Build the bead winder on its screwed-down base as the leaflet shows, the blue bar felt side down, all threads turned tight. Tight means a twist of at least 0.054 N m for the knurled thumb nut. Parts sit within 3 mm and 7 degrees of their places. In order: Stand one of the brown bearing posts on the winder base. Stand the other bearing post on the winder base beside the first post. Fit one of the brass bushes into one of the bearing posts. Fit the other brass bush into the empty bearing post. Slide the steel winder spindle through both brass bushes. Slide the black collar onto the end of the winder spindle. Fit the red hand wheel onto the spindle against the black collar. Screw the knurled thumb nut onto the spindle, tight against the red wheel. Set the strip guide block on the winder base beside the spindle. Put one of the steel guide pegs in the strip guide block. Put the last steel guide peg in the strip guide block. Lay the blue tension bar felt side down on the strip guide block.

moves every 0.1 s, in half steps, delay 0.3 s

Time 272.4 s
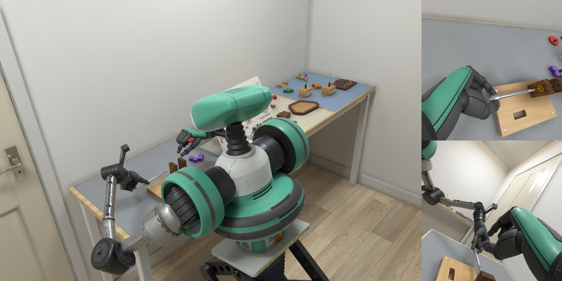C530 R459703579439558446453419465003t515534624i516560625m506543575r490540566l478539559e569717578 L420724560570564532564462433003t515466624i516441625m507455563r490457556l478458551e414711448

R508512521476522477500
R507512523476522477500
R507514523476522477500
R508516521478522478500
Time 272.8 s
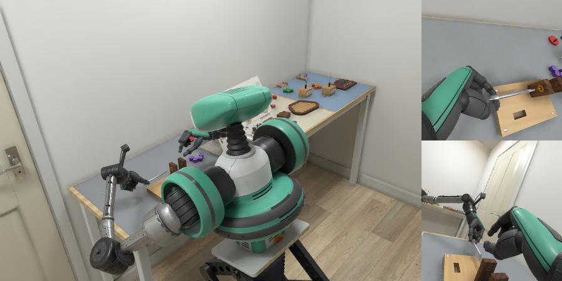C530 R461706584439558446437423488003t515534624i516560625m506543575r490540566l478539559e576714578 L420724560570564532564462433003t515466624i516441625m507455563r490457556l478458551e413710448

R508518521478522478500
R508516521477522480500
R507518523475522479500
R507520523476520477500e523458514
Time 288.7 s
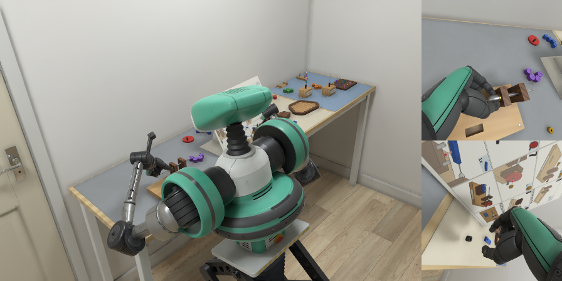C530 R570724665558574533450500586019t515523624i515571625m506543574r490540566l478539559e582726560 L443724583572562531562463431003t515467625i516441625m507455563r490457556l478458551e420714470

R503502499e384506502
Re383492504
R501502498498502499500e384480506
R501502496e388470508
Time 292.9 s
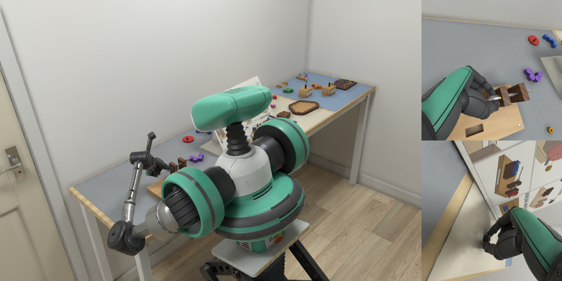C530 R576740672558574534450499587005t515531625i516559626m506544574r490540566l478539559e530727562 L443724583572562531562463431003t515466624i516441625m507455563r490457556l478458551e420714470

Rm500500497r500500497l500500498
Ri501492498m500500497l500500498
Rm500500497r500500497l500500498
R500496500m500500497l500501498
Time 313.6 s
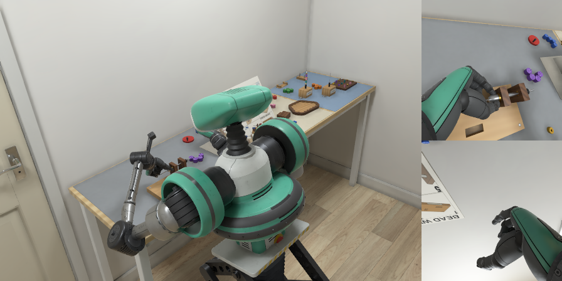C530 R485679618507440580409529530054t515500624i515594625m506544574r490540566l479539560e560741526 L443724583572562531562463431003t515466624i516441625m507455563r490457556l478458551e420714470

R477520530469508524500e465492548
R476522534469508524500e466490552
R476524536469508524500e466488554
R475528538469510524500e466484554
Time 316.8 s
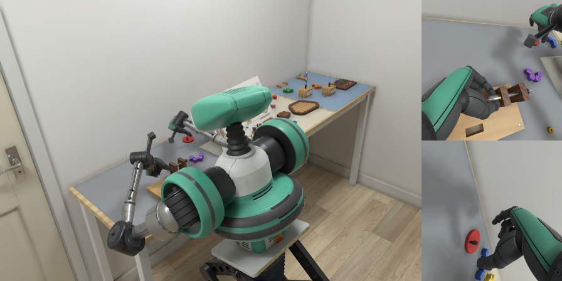C530 R454730671541574554420501560054t515500624i515594625m506544574r490540566l479539560e520703580 L443724583572562531562463431003t515466624i516441625m507455563r490457556l478458551e420714470

R506516506
hold
hold
hold
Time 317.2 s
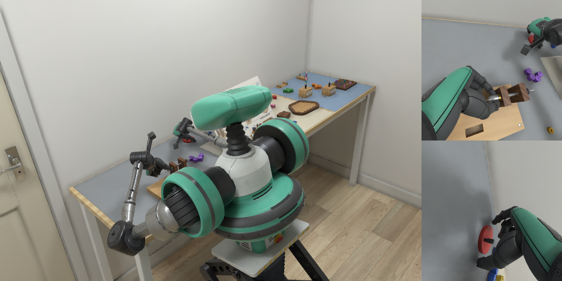C530 R458741676542573554421501561054t515500624i515594625m506544574r490540566l479539560e520703580 L443724583572562531562463431003t515466624i516441625m507455563r490457556l478458551e420714470

R500500500t501501500
R500498500t501503500i500497500
Rt501506500i500495500
hold
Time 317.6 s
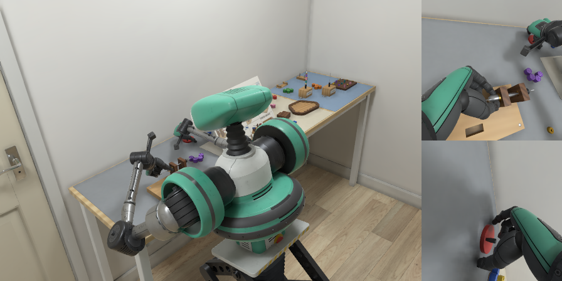C530 R458741677542573554421501561054t514499624i515594625m506544574r490540566l479539560e520703580 L443724583572562531562463431003t515466624i516441625m507455563r490457556l478458551e420714470

Rt500506500i500495500
Rt500506500i500495500
Rt500506500i500495500
Rt501505500i500495500
Rt501505500i500495500
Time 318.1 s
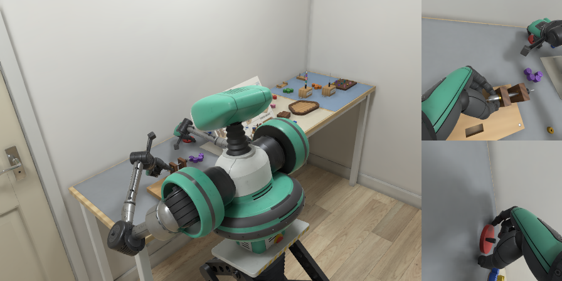C530 R458741677542573554421501561047t515504624i515588625m506544574r490540566l479539560e520703580 L443724583572562531562463431003t515466624i516441625m507455563r490457556l478458551e420714470

Rt501500500i500499500
Rt500505500i500496500m500500499
Rt501510500i501491500m500500497r500500497l500500497
Rt501514499i501487499l501500497
Rm500500497r500500497
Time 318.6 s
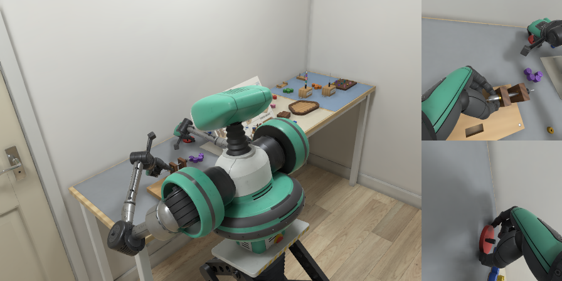C530 R458741677542573554421501561040t514509624i515584625m506544574r490540566l479539560e520703580 L443724583572562531562463431003t515466624i516441625m507455563r490457556l478458551e420714470

Rt501514499i501486499m500500497r500500497l501501498
Rm500500497l501500498
Rm500500497r500500497l500500498
Rm500500497r500500497l500500498
Lt501488497i502512496
Rm500500497r500501497l500501498 Lt501496499i501504499
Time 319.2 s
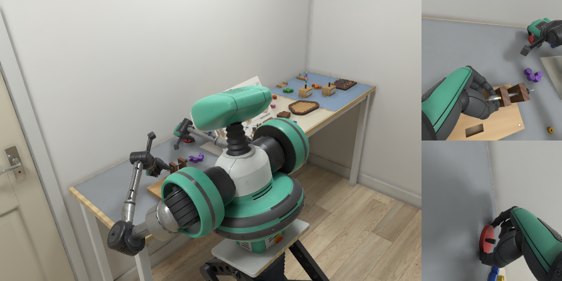C530 R458741677542573554421501561037t514511624i515582625m506544569r490540561l479540555e520703580 L443724583572562531562463431003t515466624i516441625m507455563r490457556l478458551e420714470

Lt500501500i500499500
Lt500501500i500499500
Rm500501498r500501499l500501498 Lt500502500i500498500
Lt500502500i499498500
Lt500505500i499494500m500500502r500501502l500501501
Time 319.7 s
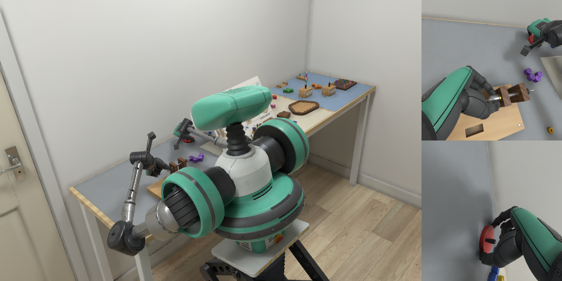C530 R458741677542573554421501561037t514511624i515582625m506544565r490541558l479541553e520703580 L443724583572562531562463431005t515468624i516440626m507455563r490457556l478458551e420714470

Rr499501499 Lt500506500i499493500r500503503l501503503
Lm500501507r500502506l501503504
Lm500501504l501501505
Lm500501507r500500503l500500504
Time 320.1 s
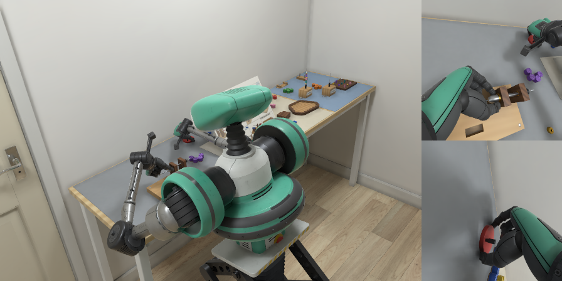C530 R458741677542573554421501561038t514511624i515582625m506545563r490541557l478542551e520703580 L443724583572562531562463431009t515470625i515437626m507455563r490458556l478458551e420714470

Lm500500505r500500502l500500502
R502496501 L498496499m499500505r500500502l500500502
R502474501 L487488494r500500502
R499446497 L477474488r500500502l500500502
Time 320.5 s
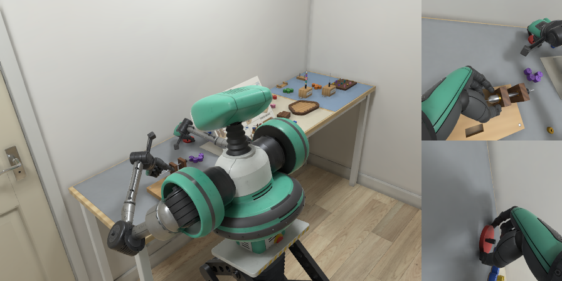C530 R458741677542573554421501561038t514511624i515582625m506545563r490542556l478542551e520703580 L443724583572562531562463431016t515475624i515431626m507457569r490460562l479460556e420714470

R490424484498498508500 L467454485r500500502
R482418465493496516500 L463440484502500501500t500502500i500498500r500500502
R473434447488492523500 L456438479504498506500l501500501
R465454434486490529500 L452446474508498513500e475474475
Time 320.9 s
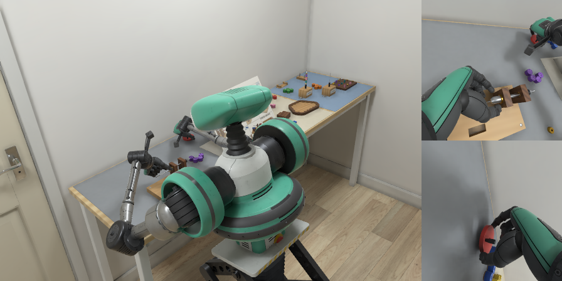C530 R458736677542573554421501561038t514511624i515582626m506545563r490542556l478542551e521702581 L440722582572562531562463431016t515475624i515431626m506457574r490460564l478461558e418713469

R459468426485490533500 L447464470513498519500
R457468425482490534500 L445484469513500523500
R457468425482490534500e508526484 L445494469515500526500
R457468427484488535500e517520493 L447496470517498526500
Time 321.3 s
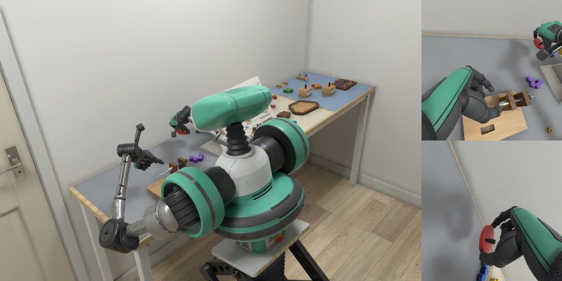C530 R452724667527582550418493556038t514511624i515582626m506545563r490542556l478542551e524706580 L431710578569564534565468431019t515477625i515429626m506457574r490460566l479461560e414708466

R458470427484488535500e516520490 L447496470517498525500
R458472427482488534500e509520486 L447496468515498524500
R457472425482488534500e511518491 L445496467515498526500
R457472425482488534500e510518489 L445498467517498526500
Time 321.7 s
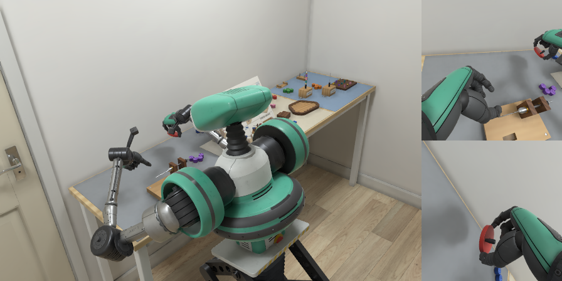C530 R442718651502591542417478552038t514511624i515582626m506545563r490542556l478542551e526712577 L420708572556571542569487429019t515477625i515429626m506457574r490460566l479461560e411707456

R458472427485488533500e506520483 L445498469517498526500
R458470427484490535500e508516488 L445498469515498526500
R457472427482490534500e510516489 L447498468515498526500
R457472427482488534500e513512494 L447498468517498526500
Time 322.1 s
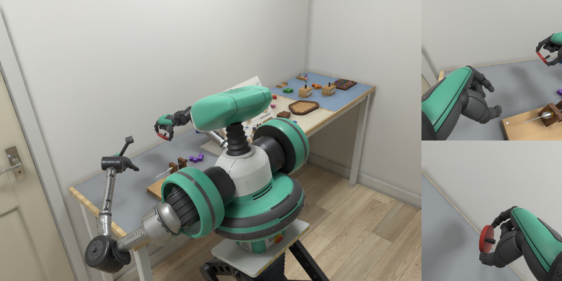C530 R432712635477593530420464548038t514511624i515582626m506545563r490542556l478542551e529716574 L408708566542575551571508430019t515477625i515429626m506457574r490460566l479461560e411706445

R457474427485488533500e507514485 L445498469517498525500
R458474427485488533500e506514487 L445498469517498525500
R457474427484488535500e506512489 L445498469517498526500
R457476427484488535500e508508494 L447502468515498526500
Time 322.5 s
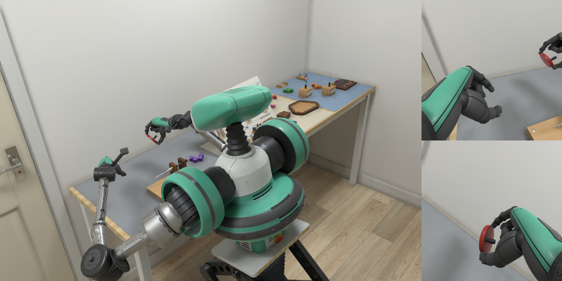C530 R422706619453587517427451547038t514511624i515582626m506545563r490542556l478542551e530719572 L396707559527575560568529433019t515477625i515429626m506457574r490460566l479461560e412704434

R457474427484488535500e500510487 L445498469515498526500
R457476427484488535500e497508491 L447500470515498526500
R457476427484488535500e497502497 L447500470515498524500
R457476431485488533500e496496501 L452500472516498522500
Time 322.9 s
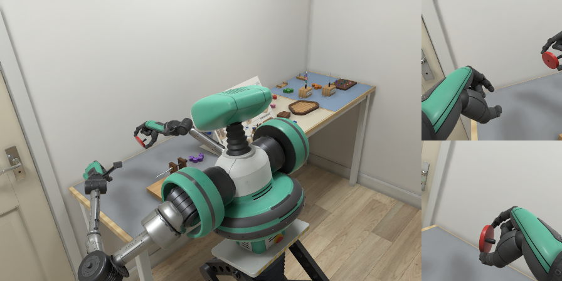C530 R412701604433574503436440547038t514511624i515582626m506545563r490542556l478542551e531722569 L384707553512571569562549438019t515477625i515429626m506457574r490460566l479461560e413701425

R467482445487490525500e490500492 L463498477511498518500
R477488461490494518500e486506485 L475500486506498513500
R490494480e492506487 L487498494
R496498494499498504500e496502494 L496500499502500501500
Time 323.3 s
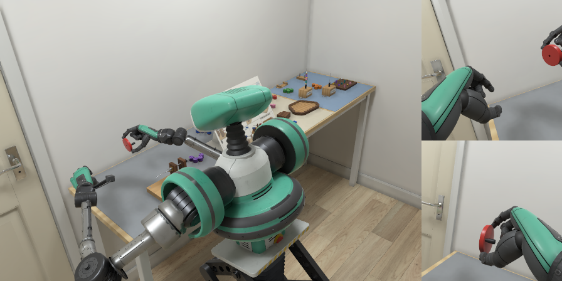C530 R402695588417555490448431550038t514511624i515582626m506545563r490542556l478542551e531722568 L373706548499564576553565446019t515477625i515429626m506457574r490460566l479461560e414697419

hold
hold
R502498501
Le504510501
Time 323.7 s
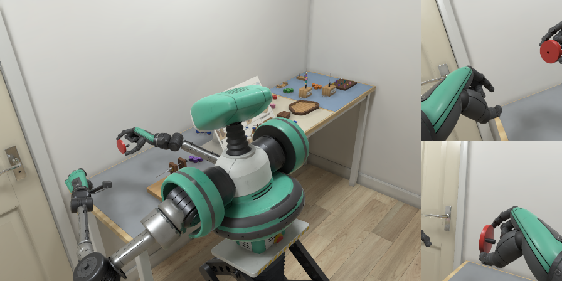C530 R399694583414548485452429551038t514511624i515582626m506545563r490542556l478542551e529723566 L369706546495562578549570448019t515477625i515429626m506457574r490460566l479461560e414695417

L502500501e509526505
Le516540509
Le521548513
L502498501e525556519
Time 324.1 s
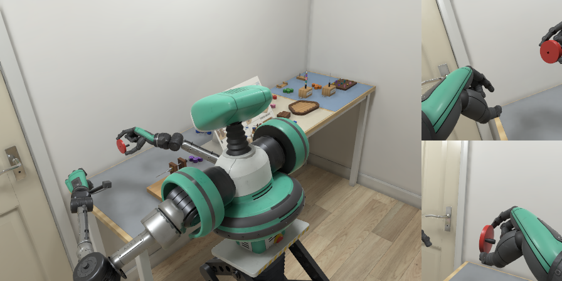C530 R399693583413548485452429551038t514511624i515582626m506545563r490542556l478542551e529723566 L369706546495562579549570448019t515477625i515429626m506457574r490460566l479461560e414696417

Le531566527
L501500503e539574536
Le538566540
hold
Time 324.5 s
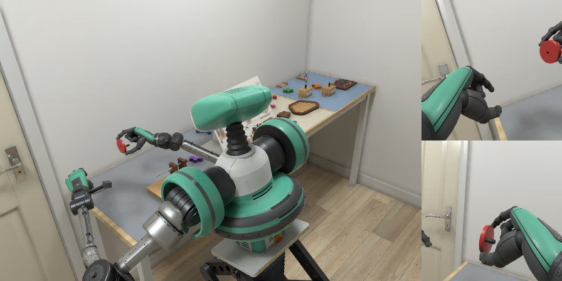C530 R399693583414548485452429551038t514511624i515582626m506545563r490542556l478542551e529723566 L369706546495562578549570448019t515477625i515429626m506457574r490460566l479461560e418705420

hold
hold
B499498500
B497493500
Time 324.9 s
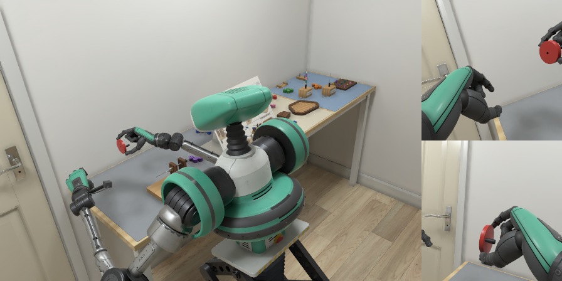C530 R399694583414548485452429551038t514511624i515582626m506545563r490542556l478542551e529723566 L369706546495562578549570448019t515477625i515429626m506457574r490460566l479461560e424717426

B494485500
B491476501
B487468501
B485461501
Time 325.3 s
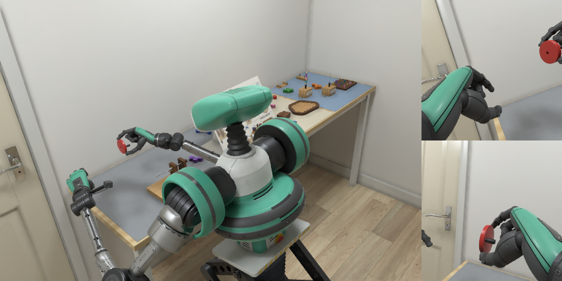C530 R400694583414548485452429551038t514511624i515582626m506545563r490542556l478542551e530723566 L370707546495562579550570448019t515477625i515429626m506457574r490460566l479461560e425717427

B482455501
B481451501
B479448501
B478445501
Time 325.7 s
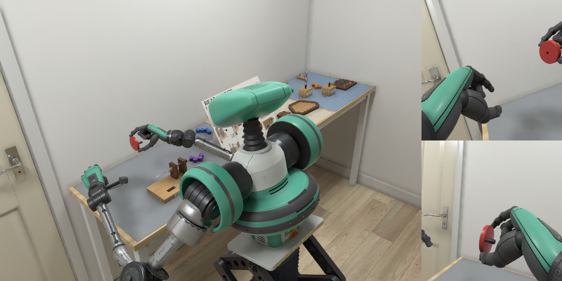C530 R414694589414548485452429551038t514511624i515582626m506545563r490542556l478542551e542723571 L384706552495562578550570448019t515477625i515429626m506457574r490460566l479461560e437717431

B477443501
B478444501
B479446501
B480448501
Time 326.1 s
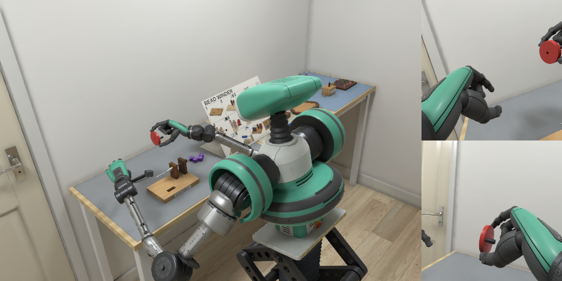C530 R436694597414548485451429551038t514511624i515582626m506545563r490542556l478542551e563723579 L406706560494562578550570449019t515477625i515429626m506457574r490460566l479461560e459717439

B481452501
B483457501
B485464501
B488471501
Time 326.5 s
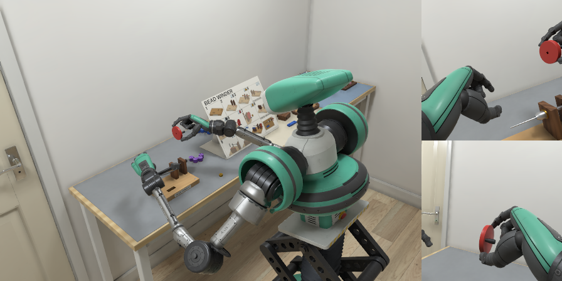C530 R458694606414548484451429551038t514511624i515582626m506545563r490542556l478542551e585723589 L428706568494562578550570449019t515477625i515429626m506457574r490460566l479461560e482717448

B492479501
B495486500
hold
hold
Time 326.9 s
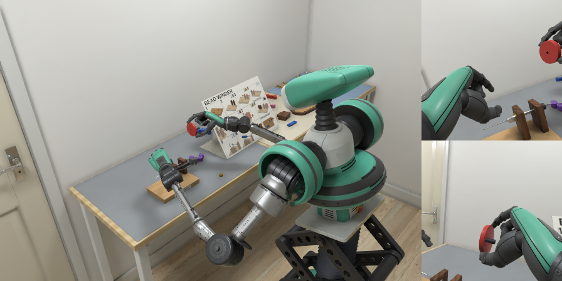C530 R472693611414548484451429551038t514511624i515582626m506545563r490542556l478542551e601723595 L443706573494562578550570449019t515477625i515429626m506457574r490460566l479461560e498717454

L499500497
hold
hold
hold
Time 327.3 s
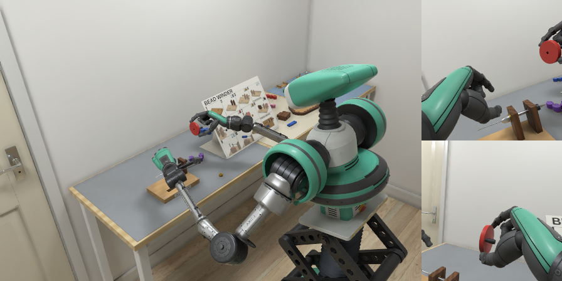C530 R474694612414548484451429551038t514511624i515582626m506545563r490542556l478542551e604723596 L445706574494562578550570449019t515477625i515429626m506457574r490460566l479461560e501717455

hold
hold
R500504500 L500504500
R501530498 L501524498
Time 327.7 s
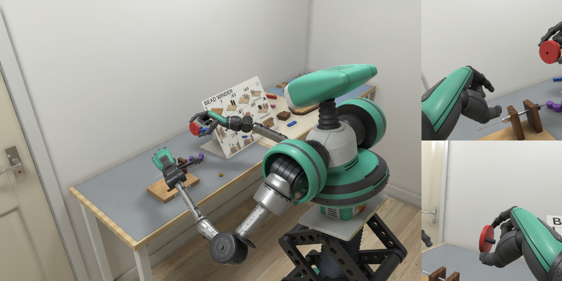C530 R474694612414548484451429551038t514511624i515582626m506545563r490542556l478542551e604723596 L445706574494562578550570449019t515477625i515429626m506457574r490460566l479461560e501717455

R501564498 L501546498
R499592496501500498500 L499556497
R497604495 L499548497
R497610495 L499530497
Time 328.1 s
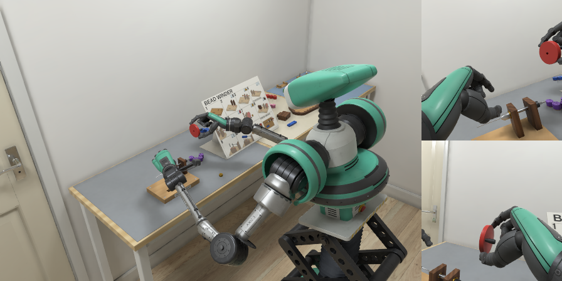C530 R474698612414548484451429551038t514511624i515582626m506545563r490542556l478542551e605724596 L445709574494562578550570449019t515477625i515429626m506457574r490460566l479461560e501717455

R497602495
R488572485498500499500
R479538476
R482512479501500498500
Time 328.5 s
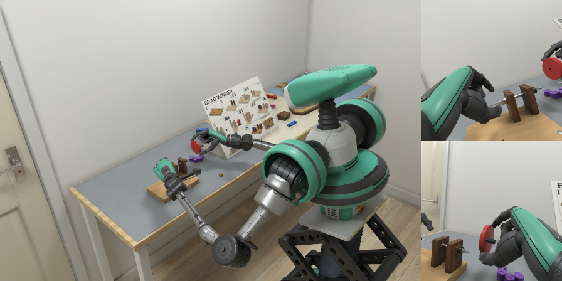C530 R474719611414549484450429550038t514511624i515582626m506545563r490542556l478542551e609728592 L444718574494562578550570449019t515477625i515429626m506457574r490460566l479461560e503718454

hold
hold
L502498501
hold
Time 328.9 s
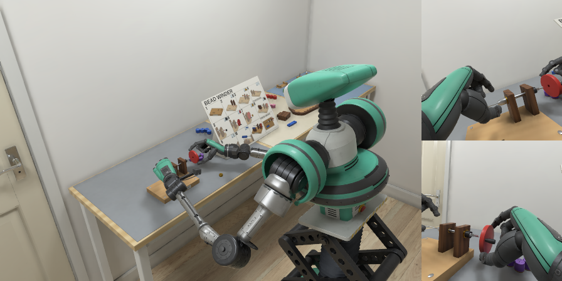C530 R471727607415549484450430550038t514511624i515582626m506545563r490542556l478542551e607730588 L444718574494562578550570449019t515477625i515429626m506457574r490460566l479461560e503718454

hold
R498496499
hold
hold
hold
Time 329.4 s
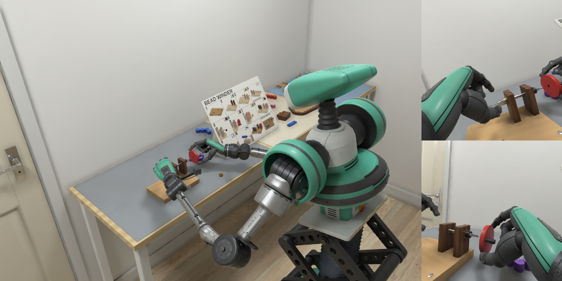C530 R471727607415550484450430550038t514511624i515582626m506545563r490542556l478542551e606730588 L444718574494562578550570449019t515477625i515429626m506457574r490460566l479461560e503718454

E508499
E531498
E564496
E599495
E624494
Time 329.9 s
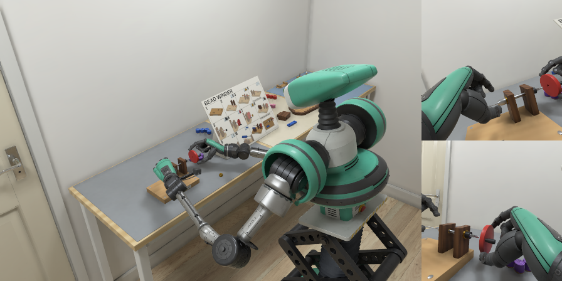C530 R470726607415550484450430550038t514511624i515582626m506545563r490542556l478542551e606729588 L445718574494562578550570449019t515477625i515429626m506457574r490460566l479461560e503718454

E633493
E625493
E601494
E565497
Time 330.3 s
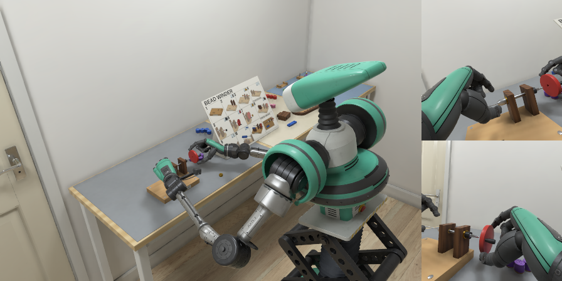C530 R470726607415550484450430550038t514511624i515582626m506545563r490542556l478542551e606729588 L445718574494562578550570449019t515477625i515429626m506457574r490460566l479461560e503718454

hold
hold
hold
hold
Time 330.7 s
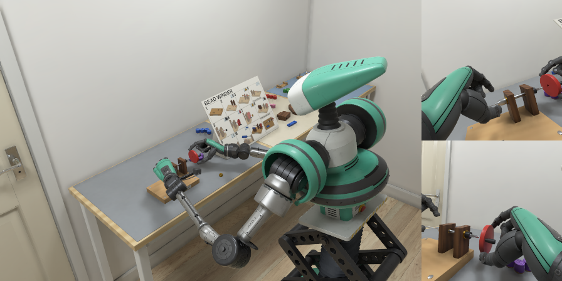C530 R471726607415550484450430550038t514511624i515582626m506545563r490542556l478542551e606729588 L445718574494562578550570449019t515477625i515429626m506457574r490460566l479461560e503718454

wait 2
R496500495 L499516518501502502500
R492500492498502501500 L500530535503502501500
R490500491497502499500 L500532539
R490500493497500499500 L500524530
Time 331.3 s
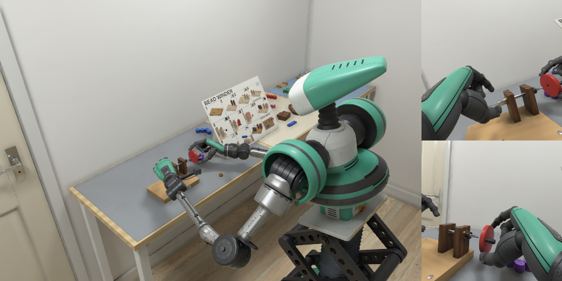C530 R470726607415550484450430550038t514511624i515582626m506545563r490542556l478542551e606729588 L445718574494562578550570449019t515477625i515429626m506457574r490460566l479461560e503718454

R495498493 L501512517
hold
L500498500
hold
